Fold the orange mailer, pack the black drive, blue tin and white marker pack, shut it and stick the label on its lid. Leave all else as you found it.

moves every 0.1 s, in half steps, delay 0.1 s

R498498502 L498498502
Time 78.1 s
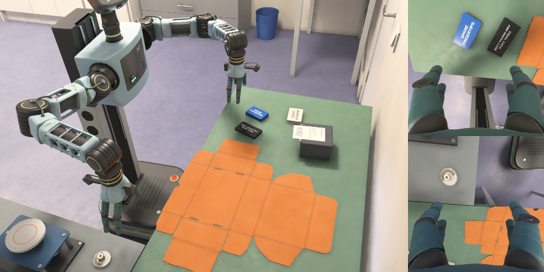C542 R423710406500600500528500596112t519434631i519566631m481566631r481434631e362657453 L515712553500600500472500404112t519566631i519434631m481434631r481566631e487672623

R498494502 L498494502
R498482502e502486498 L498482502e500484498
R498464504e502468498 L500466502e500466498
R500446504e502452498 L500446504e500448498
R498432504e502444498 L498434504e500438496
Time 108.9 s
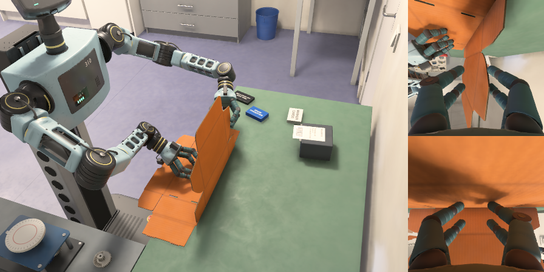C542 R471739472578555470536500593039t519472631i519528631m481528631r481472631e407681420 L502711505492535407600506493039t519527631i519472631m481472631r481528631e441689595

R502510496502502504500 L506506593544502483500t500501500e494440558
R503492492505502511500 L458514576568506467500e479420584
R503474486508504517500 L418524550583510459500e471412587
R509472473514504538500 L382532512585512455500
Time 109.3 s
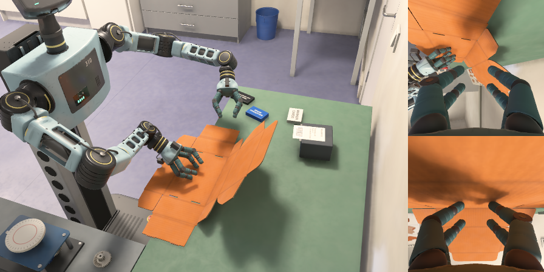C542 R471739472576558470536500593041t520473631i519531632m481528631r481472631e407680420 L502713519495556418600498493039t519528631i519472631m481472631r481528631e440682602

R514476461522502557500t500499500i500498500 L355534479585514455500
R522486446530502574500t498499500i500496499 L337538448581516454500
R531494439535500584500 L332542430581514454500
R537498440537500586500i500497499 L339546421579514454500
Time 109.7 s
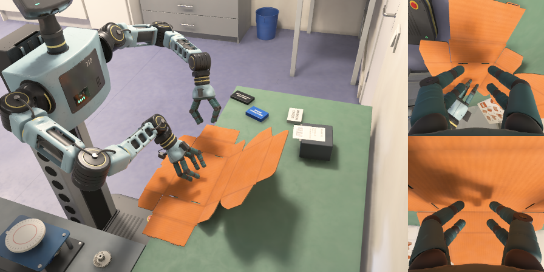C542 R473737465554581477538502592041t520473631i519530632m481528631r481472631e407675414 L480721516508587452596480480040t519528631i519472631m481472631r481528631e438672610

R536502447539500585500 L347548421573510453500
R526508465533500568500 L353554430547504451500
R516516480525500549500 L355562440519500450500
R507528491517498532500 L381574451499500454500
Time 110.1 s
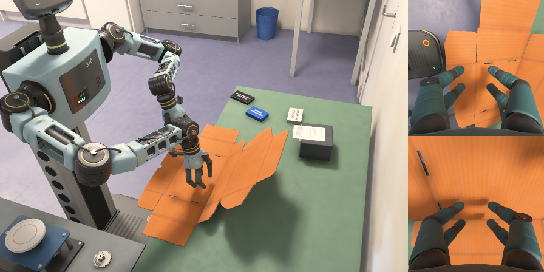C542 R478738457513599494538501593040t519472631i519529631m481528631r481472631e409671415 L457730506530594485588467466040t519528631i519472631m481472631r481528631e445686592

R502538496512500521500 L412580460488502461500
R502534498506500515500 L451576471487502468500
R500526498 L480564476488502477500
L517542476494502485500
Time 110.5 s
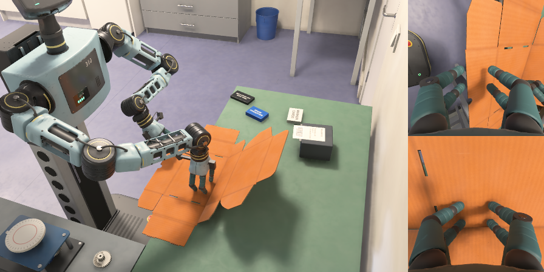C542 R479742457500600500537500593040t519472631i519528631m481528631r481472631e411673421 L444741500549585481579447468040t519528631i519472631m481472631r481528631e440697583

L545518475
L547484479
Rt499500500 L536454486500500502500
L530428487503500508500
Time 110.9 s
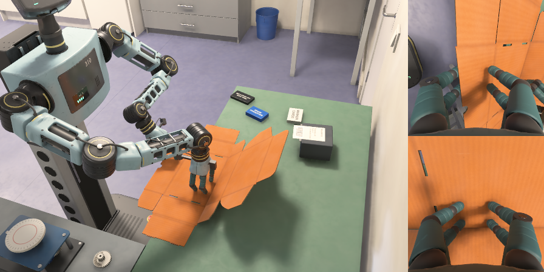C542 R479742457500600500537500593040t519472631i519528631m481528631r481472631e412673423 L448744496553582479576443469040t519528631i519472631m481472631r481528631e440698581

L538416484506500517500
L557422476513500532500m500504499
L576436468519500544500i500505500
L593456460523500553500i500506500m500506499
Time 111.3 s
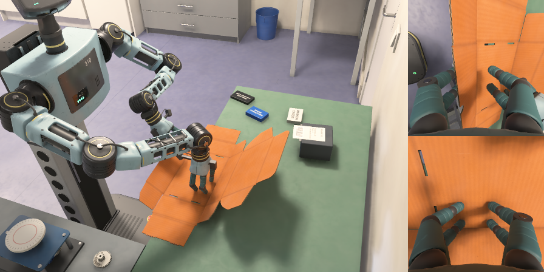C542 R479742457500600500538500593040t518472631i519528631m481528631r481472631e412673423 L455732494544588483581453467044t519528631i519468631m481468631r481528631e445695579

Rt500499501 L599472456520500554500i500507500m500507499
Ri500500501 L597494456515500548500i500508499m500508499
Rr500501501 L589514461512500537500i500508499m500508499
L574528468507500525500i500508499m500508499
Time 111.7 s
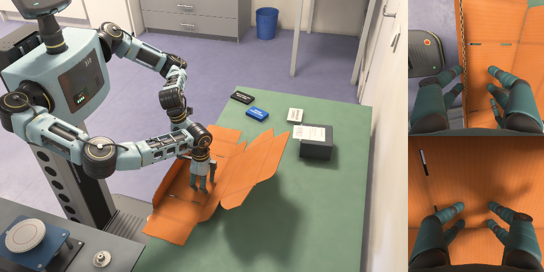C542 R479742457500600500538500593039t518473631i519528631m481528631r481471631e412673423 L469729488518598494591481462043t519528631i519470632m481469631r481528631e452690567

Rt500498501 L557534474504500515500m500509499
L538528484i500508499
Rr500501500
L511510495500498500500m500508499
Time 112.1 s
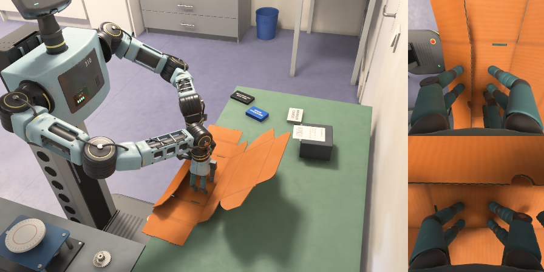C542 R479742457500600500538500593039t518473631i519528631m481528631r481472631e412673423 L477733485508600497592491462041t519528631i519471631m481471631r481528631e453688560

hold
Rt501497500i500499500 Lm500509499
Li500509499m500510499
Rr500502500 L504506498498500498500i500509498
L491492507499502506500m500511499
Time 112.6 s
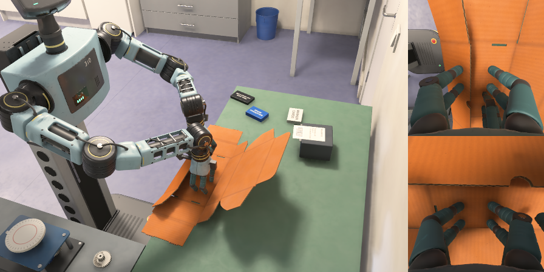C542 R479742457500600500538500593039t519472631i519528631m481528631r481471631e412673423 L478734485507600497592493462042t519528631i519470631m481470631r481528631e454688559

L476478518499504514500i500510498
L459476542492500517500m500511498
Rt500497501i500500501 L449484567484496518500
L447500597476490518500i500502500m500504499
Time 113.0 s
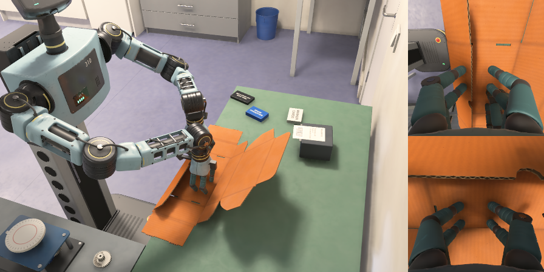C542 R479742457500600500538500593040t519472631i519528631m481528631r481471631e412673423 L475731487502600496592497461035t519528631i519477630m481477631r481528631e454688561

L457516622470488519500m500501500
L473536642463486524500i500496501m500498500
Rr500503500 L490548650457486526500i500494501m500497500
L511544642459488524500i500494501m500494501
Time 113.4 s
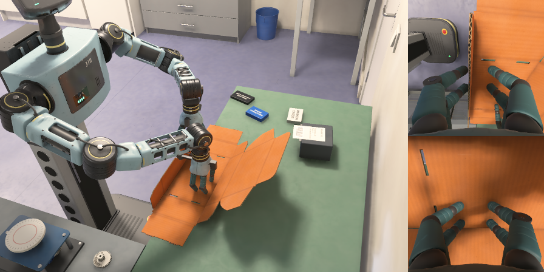C542 R479742457500600500538500593040t519472631i519528631m481528631r481471631e412673422 L468733503492598480594501467034t519528631i519478630m481479630r481528631e446690585

Rr500504501 L525530623466490518500m500494501
Rt500498501m500501501 L525514583477494512500m500495501
hold
Rr500504500 Li500499500
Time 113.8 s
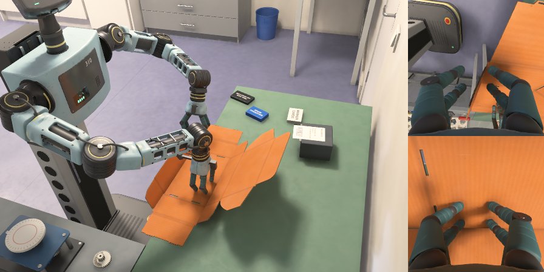C542 R479742457500600500538500593040t519472631i519527631m481528631r481471631e412673423 L470739523483590460596506472039t519528631i519473631m481474631r481528631e435682606

Ri500501500m500502500
Rr500504500
Ri500501500
hold
hold
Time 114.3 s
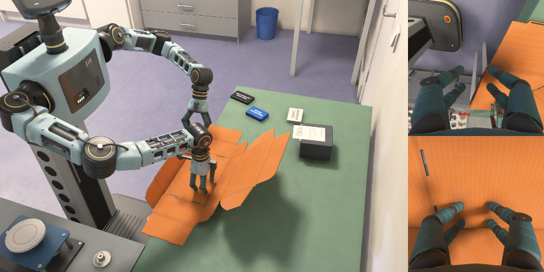C542 R479742457500600500538500593040t519472631i519528631m481528631r481472631e412673423 L471739525482589458596506472040t519528631i519472631m481472631r481528631e434681608

L500502498
L500502496
Rr500504499
hold
hold
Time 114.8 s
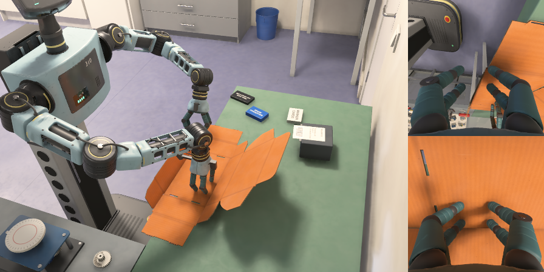C542 R479742457500600500538500593040t519472631i519528631m481528631r481472631e412673423 L471739525482589458596506472040t519528631i519472631m481472631r481528631e434681608

L530486485
Rt500498500r500498500 L559472470
L576466450
Ri500502501 L572470431
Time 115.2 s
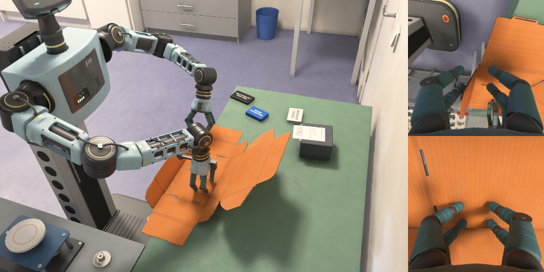C542 R479742457500600500538500593040t519472631i519528631m481528631r481475631e412673423 L475737523482589458596506472040t519528631i519472631m481472631r481528631e436683605

R496516498r500497501 L546480412
L515488395
Rt500499501m500503501r500497501 L484500390
L461508395
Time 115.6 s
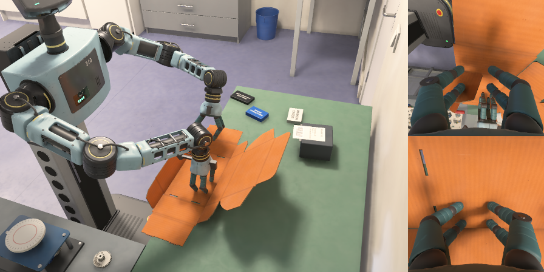C542 R479743457500600501538500593040t519471631i519527631m481527631r481474630e412673423 L484734512482589458596507472040t519528631i519472631m481472631r481528631e444687592

Ri500503501r500496501 L467508432500498500500
L488502479500496502500
Rm500503501r500495501 L528492537502492502500
Rt500499501 L566484577502490504500
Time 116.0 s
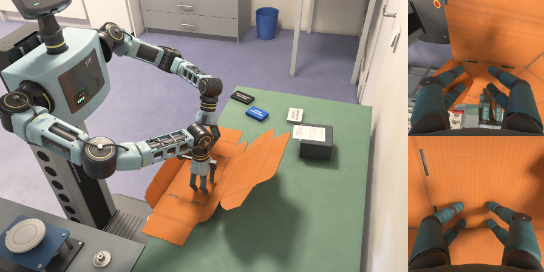C542 R479742457500600501538500593040t519472631i519528631m481528631r481474631e412673423 L479735499482589459596507472040t519528631i519472631m481472631r481528631e446690585

Ri500503501r500495501 L606478584502488504500
Rr500495501 L634476567502490504500
Rr500495501 L648486544502490504500
L648500528
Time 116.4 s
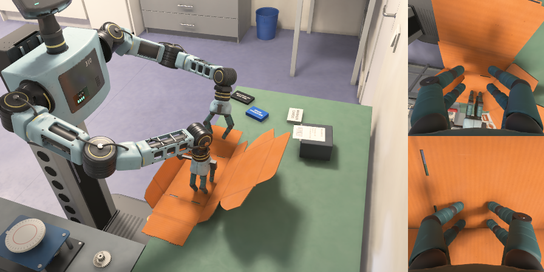C542 R479742457500600500538500593040t519472631i519528631m481528631r481472631e412673423 L496731512482589458597510478040t519528631i519472631m481472631r481528631e448687586

L626526507
Rm500504501 L604548487
L574558468
Ri500504501 L532544445
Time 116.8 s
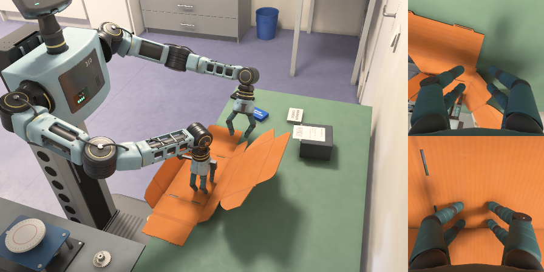C542 R479742457500600500537500593040t519472631i519528631m481528631r481472631e412673423 L516736513481588457597512480040t519528631i519472631m481472631r481528631e457681570

L493520437
Ri500504500 L461490454503504494500
L440470480501508492500
L420456498497514492500
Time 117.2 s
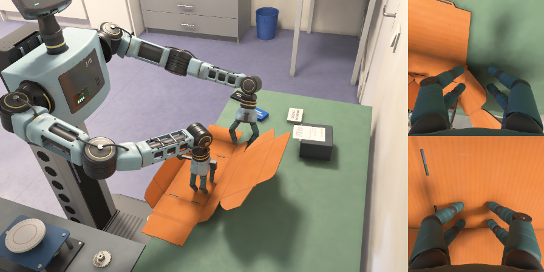C542 R479742457500600500537500593040t519472631i519528631m481528631r481472631e412673423 L516738505482589458597510480040t519528631i519472631m481472631r481528631e458680560

L408456494497516494500
L405466470
Rt499500500i500501500 L412482440498508500500r500498500
L428500416
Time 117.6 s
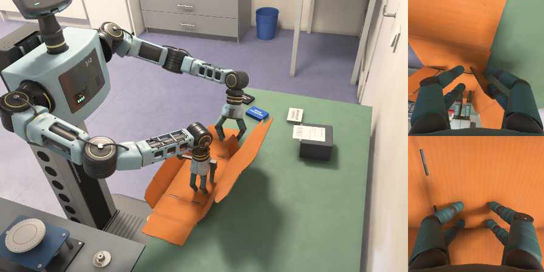C542 R479742457500600500537500593042t519471631i519530631m481527631r481471631e412673423 L503732503483590459596506473040t519528631i519472631m481472631r481530631e453686574

Ri500500501m500505501 L446514402
L464522402
Ri500499501 L478520419r500498500
L496504465
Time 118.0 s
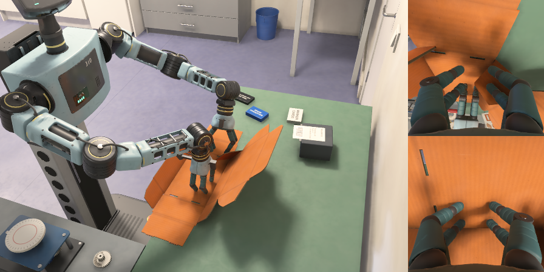C542 R479742457500600500537500593042t518472631i519530631m481528631r481472631e412673423 L494734489482589458596506472040t519528631i519472631m481472631r481527631e452689569

L512486523
Rt500500501i500498500 L529470586500500498500
L534464632502496496500
Ri500497500 L521472657505490490500r500501499
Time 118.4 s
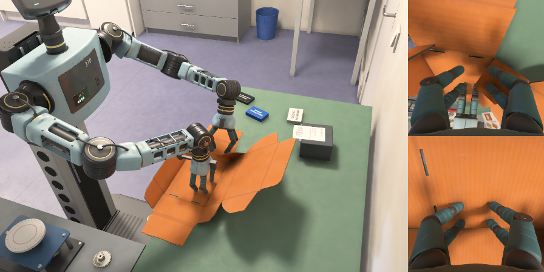C542 R479742457500600501537499593042t518472631i519530631m481528631r481472631e412673423 L496732493483589458596506472040t519528631i519472631m481472631r481526631e453688569

Rr500497501 L497482661508482485500r500502500
L470492650510474479500e435470656
Ri500496500 L446498633511466475500
L422504612511458471500
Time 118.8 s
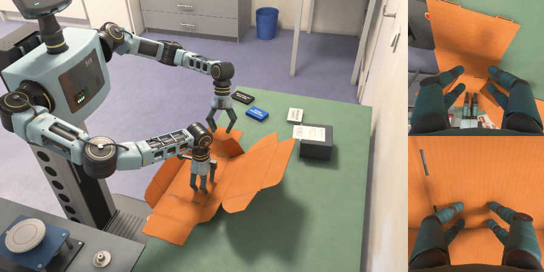C542 R479742457500600500537500593042t518472631i519530631m481528631r481471631e412673423 L497729515493591460598499480040t519528631i519472631m481472631r481528631e447686590

Rt500501500 L412506587509460471500
L430504553504472478500
Ri500496500r500498501
Rt501501500i500495500 L481500506
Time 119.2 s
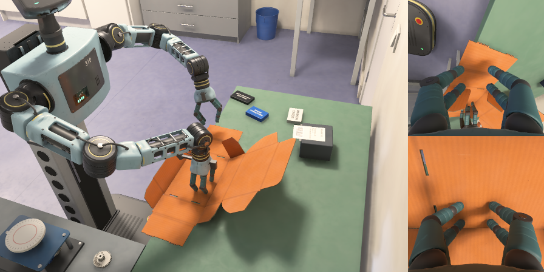C542 R479742457500600500537500593042t518471631i519530631m481528631r481471631e412673423 L486730531517592465598482503040t519528631i519472631m481472631r481528631e434675612

Ri500495499
hold
Ri500494499
Rt500501500i500497500r500498501 L497502508501498494500t500508500i500492500m500492500r500508500
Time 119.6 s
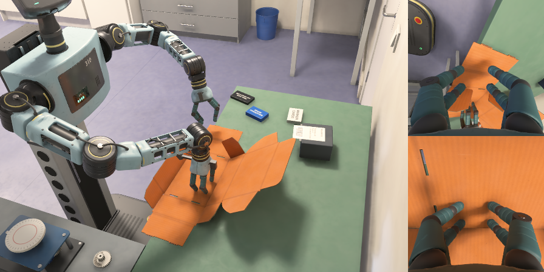C542 R479742457500600500537500593038t519472631i519526631m481529631r481472631e412673423 L484730532518592465598482504040t519528631i519472631m481472631r481528631e432672614

Ri500501500m500503500 L492512537503490476500t500512500i500488500m500488500r500512500
Ri500503500 L485522561502484458500
Rm500502500 L481534564500482448500m500493500
Ri500504501 L479542550498482447500
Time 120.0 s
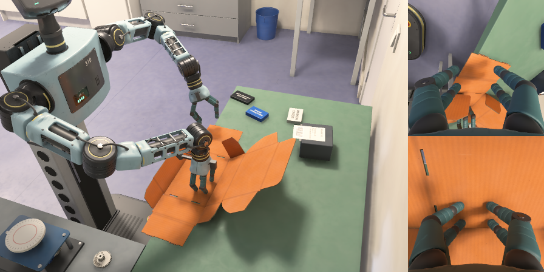C542 R479742457500600500537500593037t519472631i519525631m481530631r481472631e412673423 L484732539533589469594468510061t519539631i519462631m481462631r481538631e429666618

Rm500501501 L481554528493478455500
Ri500504501 L489562513488474464500
L502560502485474472500
Ri500504501m500500501 L517552496484478480500
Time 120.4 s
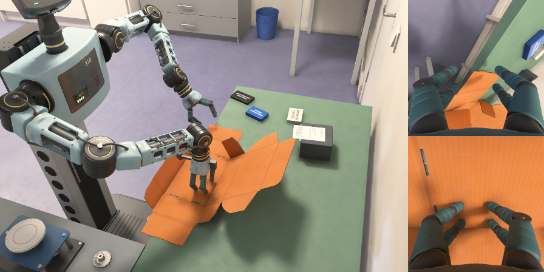C542 R479742457500600500537500593037t519472631i519526631m481530631r481472631e412673423 L482739544555578471584449520063t519540631i519460631m481460631r481540631e426659621

Ri500505501 L525534493489484487500
L529514491
Rt500499500r500498500 L525498491496496500500
Rm500499500 L521484492493498505500
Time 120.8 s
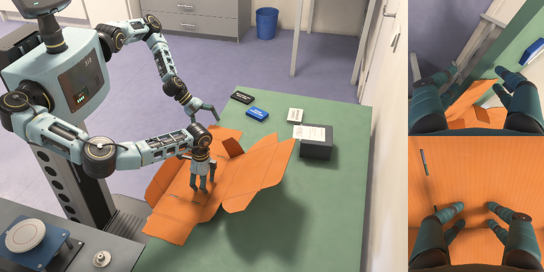C542 R479742457500600500537500593039t519472631i519527631m481529631r481472631e412673423 L486745543564571471576444532063t519540631i519460631m481460631r481540631e424669620

L515470496489500513500
L516458498484500520500
L527446493478500534500
Ri500505501 L534440485471498545500
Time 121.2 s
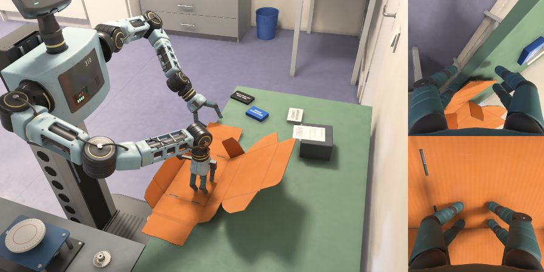C542 R479742457500600500537500593039t519472631i519527631m481529631r481471631e412673423 L488742543561573468579450535063t519540631i519460631m481459631r481540631e425666620

Rt500500501 L526438479468498555500
L515438471466496559500m500503500
Rm500499501r500499501 L500438462467496561500m500504500
L491438449469494561500m500505500
